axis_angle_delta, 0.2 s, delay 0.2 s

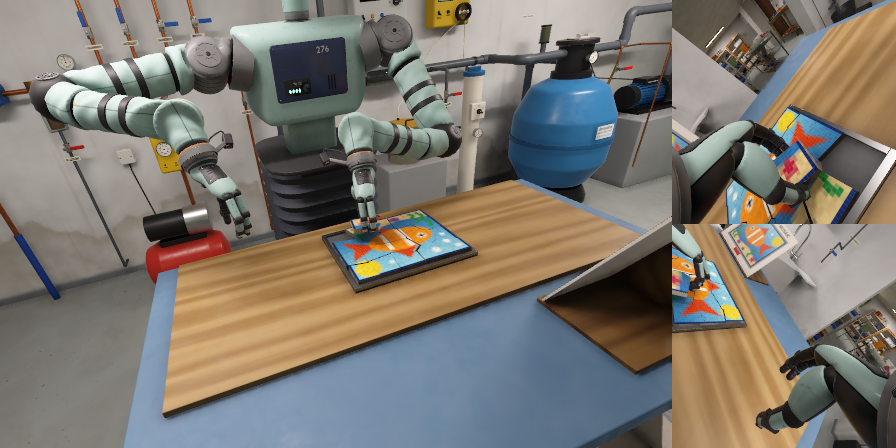R 407 -264 151, 0 0 -100, 93 36 0, 55, tips 13 6 105, 18 73 105, 3 73 105. L 375 0 67, 0 -1 -100, -98 19 0, 47, tips 13 -9 105, 18 -67 106, 4 -69 105. Base. Camera 999 -242 434, -85 24 -48, 33 94 -10

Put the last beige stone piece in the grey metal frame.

right position: 1.2 -6.7 -0.1; rotation: 0.03 0.01 1.00 3.4; gripper: 5.6; thumb: 0.0 0.0 0.0; middle: 0.0 0.0 0.0
left position: -2.8 -4.6 -1.1; rotation: 0.03 0.02 1.00 9.6; gripper: 3.2; thumb: 0.0 -0.5 0.0; index: 0.0 0.3 0.0; middle: 0.0 0.2 0.0
base: 0.0 0.0 0.0
